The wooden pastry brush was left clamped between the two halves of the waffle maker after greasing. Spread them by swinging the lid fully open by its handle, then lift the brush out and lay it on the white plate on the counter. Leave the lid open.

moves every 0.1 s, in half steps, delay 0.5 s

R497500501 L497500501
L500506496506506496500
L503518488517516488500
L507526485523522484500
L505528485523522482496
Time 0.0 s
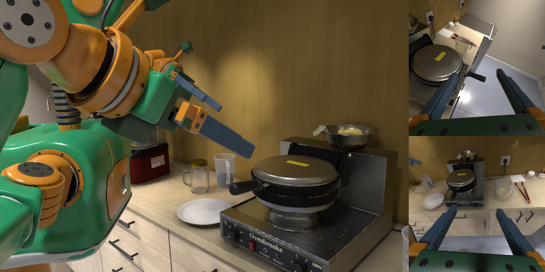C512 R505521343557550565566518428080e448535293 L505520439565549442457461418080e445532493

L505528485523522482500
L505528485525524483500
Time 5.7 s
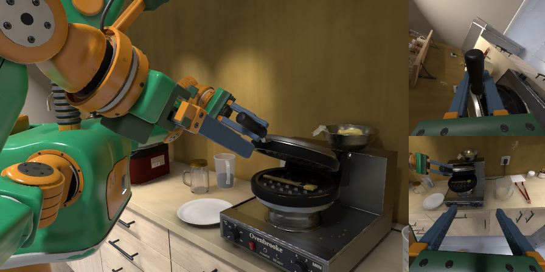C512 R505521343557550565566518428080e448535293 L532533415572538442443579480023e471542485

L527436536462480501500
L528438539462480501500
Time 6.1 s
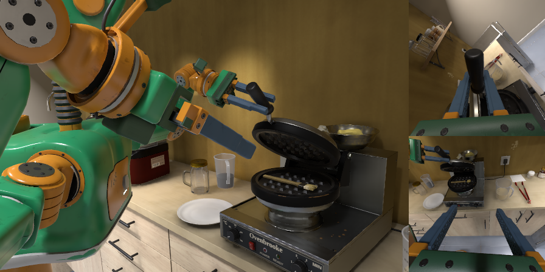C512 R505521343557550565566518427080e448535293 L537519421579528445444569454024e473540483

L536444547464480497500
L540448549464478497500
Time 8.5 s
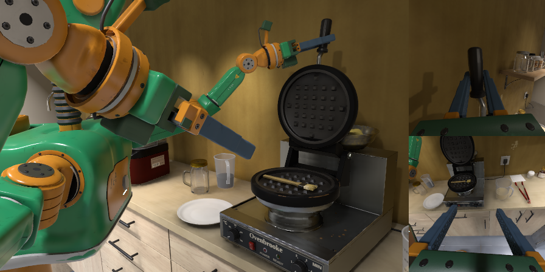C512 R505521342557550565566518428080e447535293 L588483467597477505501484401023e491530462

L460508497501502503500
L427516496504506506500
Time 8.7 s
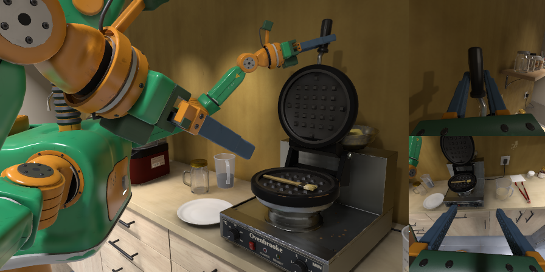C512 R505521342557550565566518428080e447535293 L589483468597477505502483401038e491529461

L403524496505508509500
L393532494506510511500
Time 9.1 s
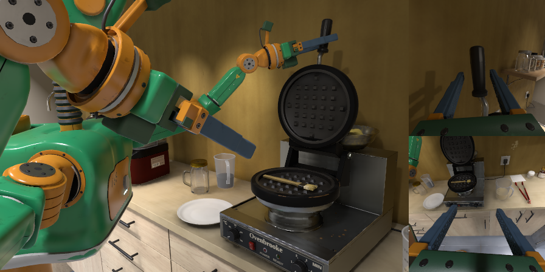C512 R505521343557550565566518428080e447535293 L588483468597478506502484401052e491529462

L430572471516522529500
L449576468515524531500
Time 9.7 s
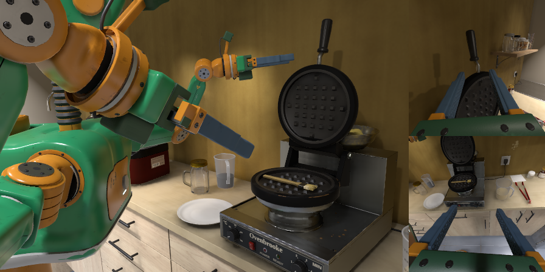C512 R505521343557550565567518428080e448535293 L558496464599493492492492401049e476542481

L476578470515524531500
L477578472515524531497
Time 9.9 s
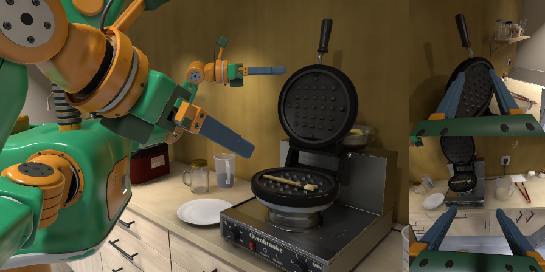C512 R505521343557550565567518428080e448535293 L553506460598507482482497402049e469543486

L479580473515524531500
L481582474515524531500
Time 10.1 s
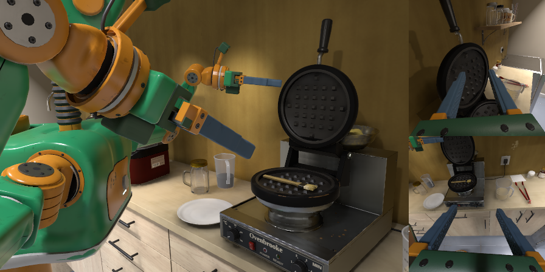C512 R505521343557550565567518428080e448535293 L552513457596516476476500403046e467543486

L486590476517524530500
L493596481516524529500
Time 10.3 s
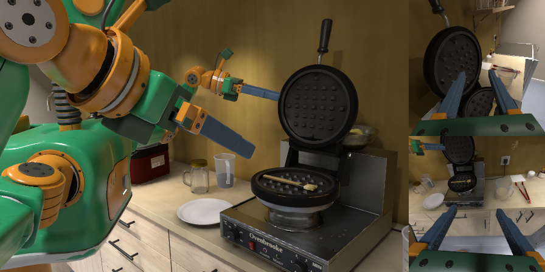C512 R505521343557550565566518428080e448535293 L549523453590531468466502406046e466543487

L503596488514522528500
L509592495511518525500
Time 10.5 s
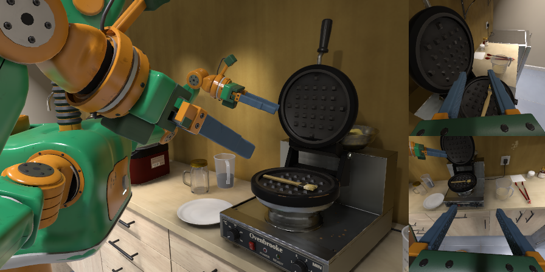C512 R505521343557550565566518428080e448535293 L547530451584540464460503408043e466543487

L512578499509512519500
L511560500508508512500
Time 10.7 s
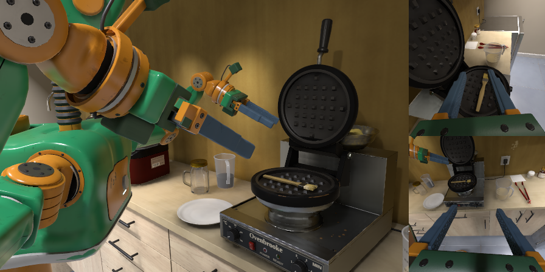C512 R505521343557550565566518428080e448535293 L546539449576550460452503413043e467544487

L505532502506504507500
hold
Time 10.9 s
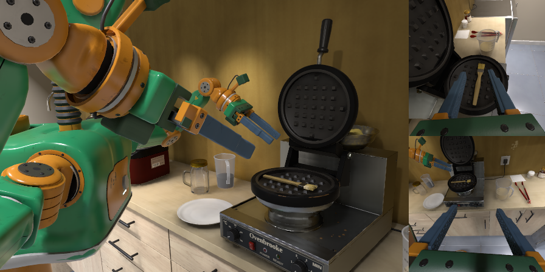C512 R505521343557550565566518427080e448535293 L546549447567560456444502417043e468546486

hold
hold
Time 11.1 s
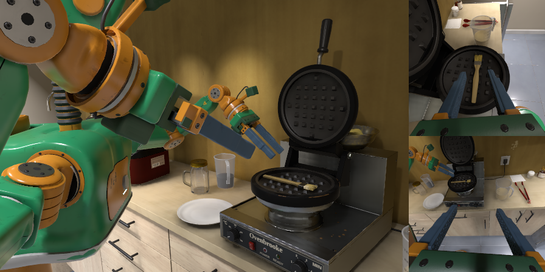C512 R505521343557550565566518427080e448535293 L547559446559567455439500421043e471547484

L503516497
L510532493
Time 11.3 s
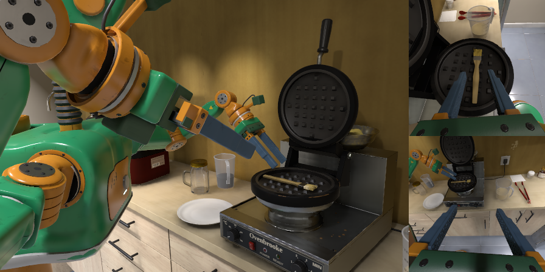C512 R505521343557550565566518427080e448535293 L549565446555570455436500423043e473549482

L512534492
L510528493
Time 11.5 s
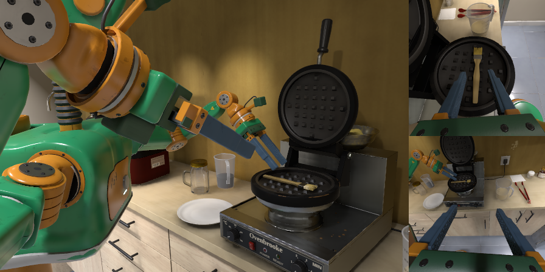C512 R505521343557550565566518427080e447535293 L549565447554571455436500423043e474549482

L506522496
L503518497
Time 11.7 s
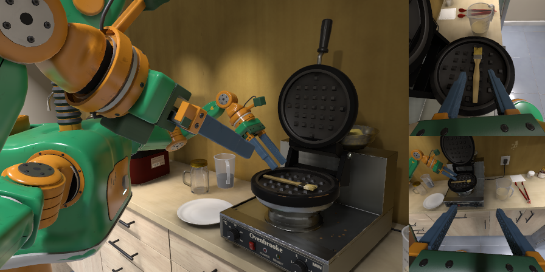C512 R505521343557550565566518427080e447535293 L549565447554571455437500423043e474549482

hold
L498502499
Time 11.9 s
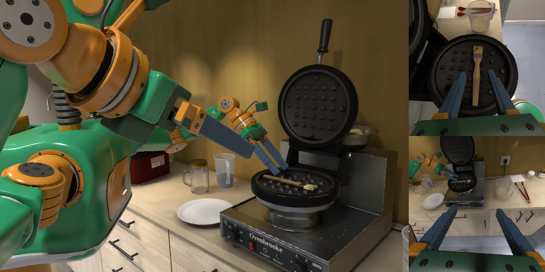C512 R505521343557550565566518427080e448535293 L550569446554571455436500423043e474550481

hold
L498500499500500500460
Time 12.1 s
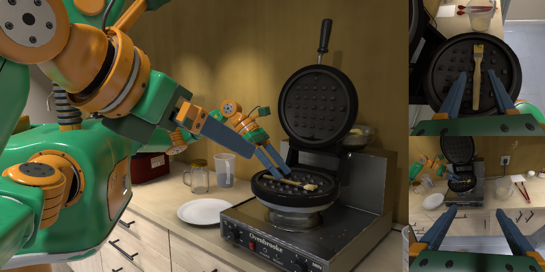C512 R505521343557550565566518428080e448535293 L552572445554571455437500423043e474551480

L497500501500500500460
L497500501500500500460
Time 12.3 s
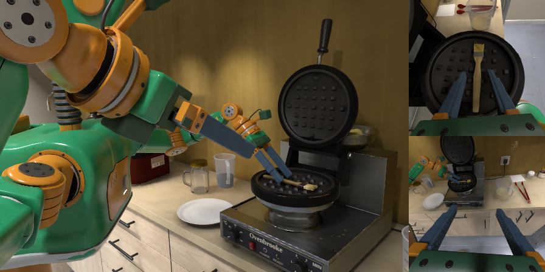C512 R505521343557550565566518428080e447535293 L552574445554571455437500423043e474552480

hold
hold
hold
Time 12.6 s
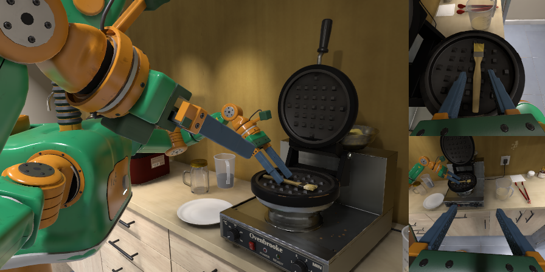C512 R505521343557550565566518427080e448535293 L552574445554571455437500423043e474552480

L497490501
L495472502
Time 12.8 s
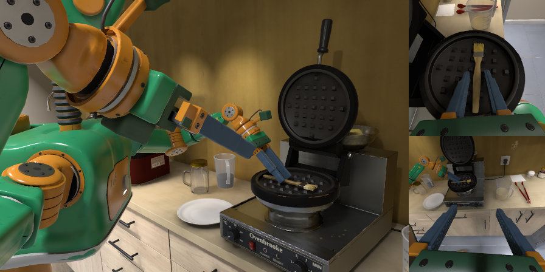C512 R505521343557550565566518428080e448535293 L552574445554571455437500423018e474552480

L492452503
L489434506
L489442504
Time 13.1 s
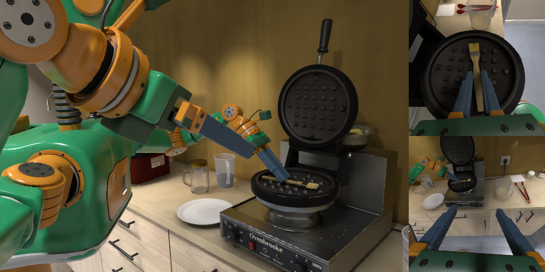C512 R505521343557550565566518428080e448535293 L552574445554571455437500423016e474552480

L495470502
hold
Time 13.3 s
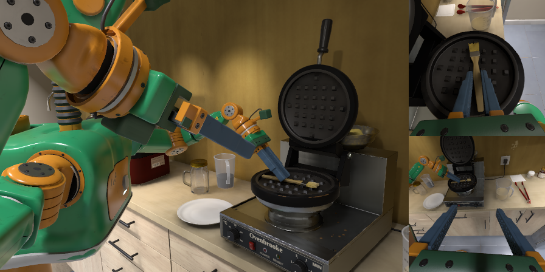C512 R505521343557550565566518428080e448535293 L552571445554571455437500423016e475551480

L500500500499500497500
L497500501
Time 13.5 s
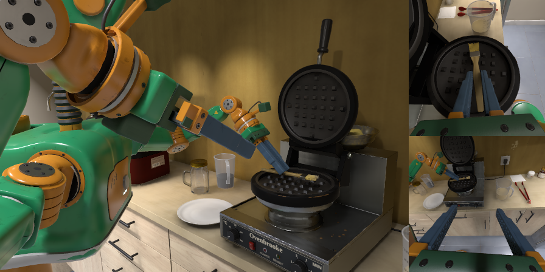C512 R505521343557550565566518428080e448535293 L552567445554571456437500423016e475550480

hold
hold
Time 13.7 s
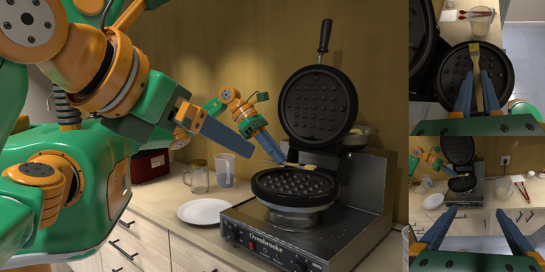C512 R505521343557550565566518428080e447535293 L551561446554571455437500423016e476547480

hold
hold
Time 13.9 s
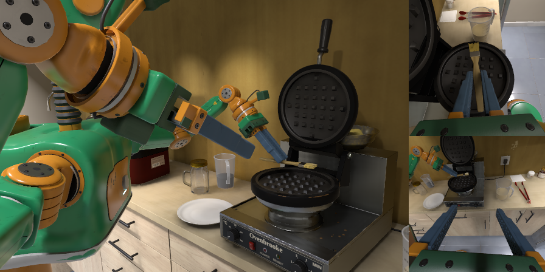C512 R505521343557550565566518428080e448535293 L551561446554571455437500423016e477546480

L499500497
hold
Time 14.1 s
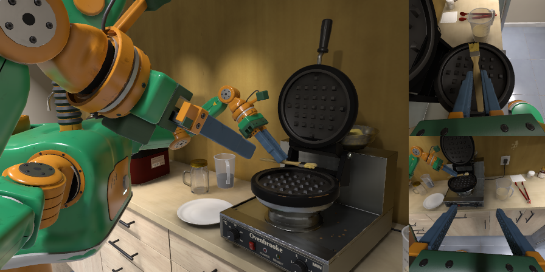C512 R505521343557550565566518428080e448535293 L551561446555570455437500423016e476547480

hold
hold
L469500525500490500500
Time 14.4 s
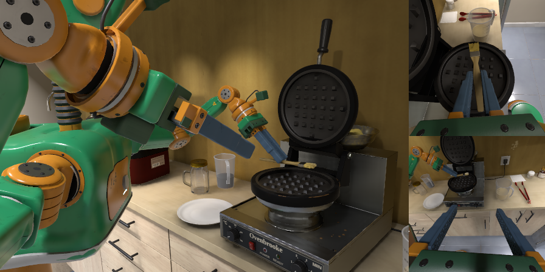C512 R505521343557550565566518427080e448535293 L551561446555571455437500423016e476547480

L440500550500480500500
L422500566500476500500
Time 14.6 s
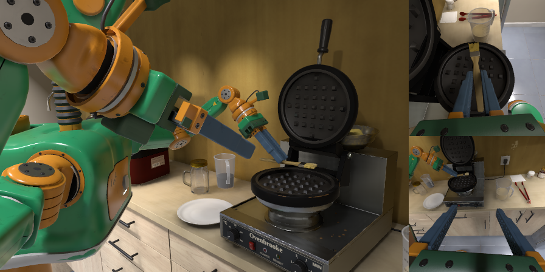C512 R505521343557550565566518428080e448535293 L551561446555571455437500423016e476547480

L417500572499476502500
L424502562501478503500
L437502548501482503500e388388511
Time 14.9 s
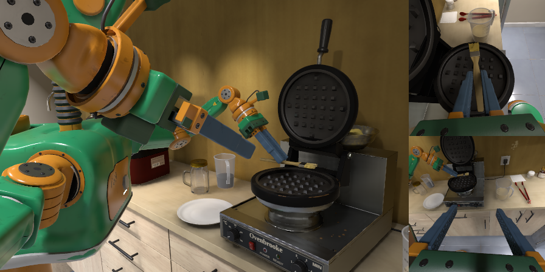C512 R505521343557550565566518428080e448535293 L551561445555571455437500423016e476547480

L438504545501482503500e400396488
L431508557499476502500
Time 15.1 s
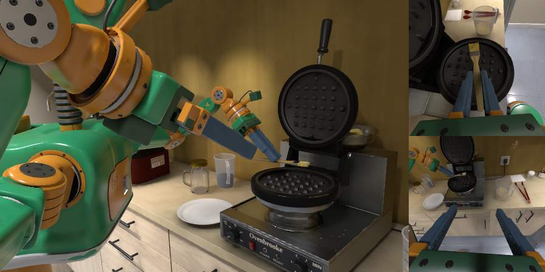C512 R505521342557550565567518428080e448535293 L546561450559570459443501418016e469547485

L419516567499472502500
L416526570499470502500
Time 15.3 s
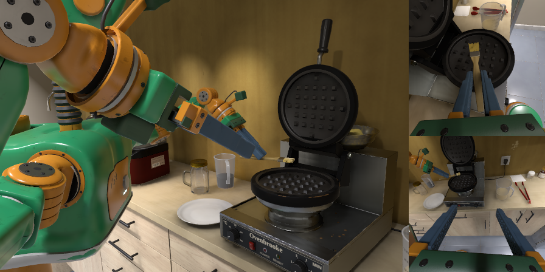C512 R505521343557550565567518428080e447535293 L537561458562570465450500413016e456543491

L419538569499468502500
L426552563501468503500
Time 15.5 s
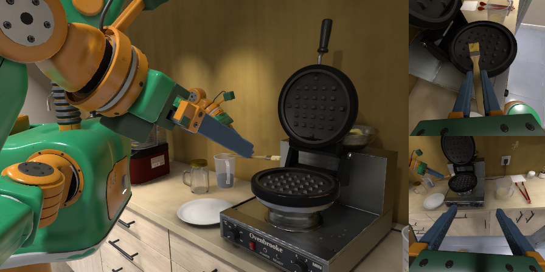C512 R504521343557550565567518428080e448535293 L530561464564570470456501410016e444531493

L435568556501468503500
L449584545500468504500
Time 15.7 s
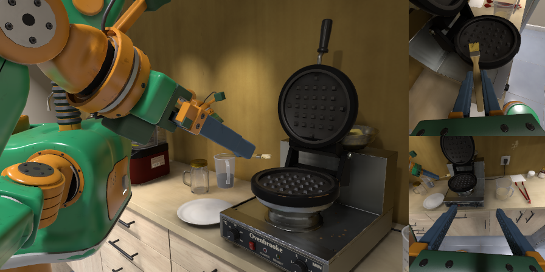C512 R505521343557550565566518428080e448535293 L524562469567570475464500407016e433522490

L463592534500470504500
L475586522501478503500e583430506
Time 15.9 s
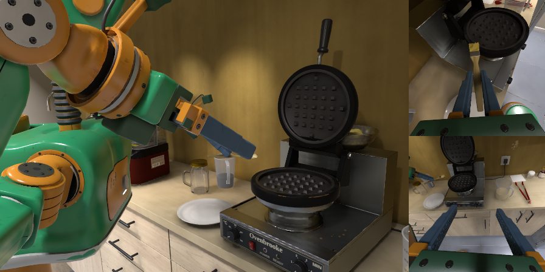C512 R505521343557550565567518428080e448535293 L515564477569570482475500403016e423519486

L484578510501484503500e611444517
L488580508499484502500
